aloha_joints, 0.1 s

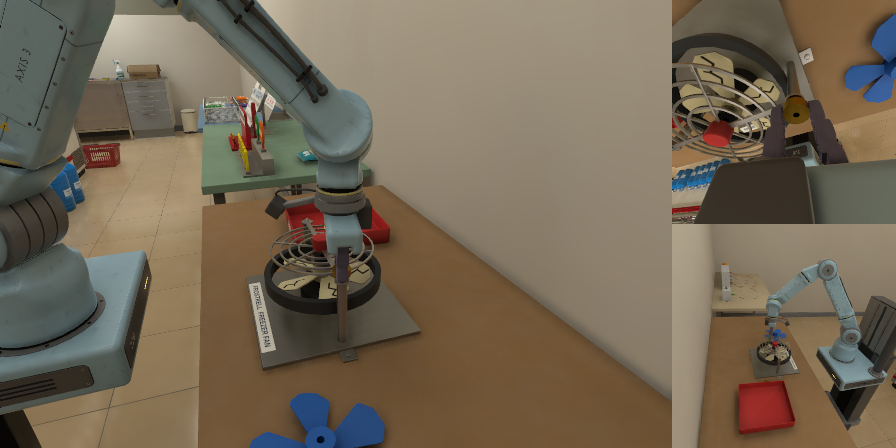R joints 29 30 13 109 -22 50 -10, 511 -155 143, 0 0 -100, -24 -97 0, 25. Torso joints 522. Base. Camera 356 -621 429, 28 87 -41, 95 -31 -2
[0.498, 0.517, 0.223, 1.897, -0.385, 0.868, -0.177, 0.35, 0.522, 0.000, 0.000, 0.000]

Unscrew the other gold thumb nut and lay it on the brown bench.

[0.618, 0.520, 0.375, 1.919, -0.487, 0.867, -0.573, 0.22, 0.522, 0.000, 0.000, 0.000]
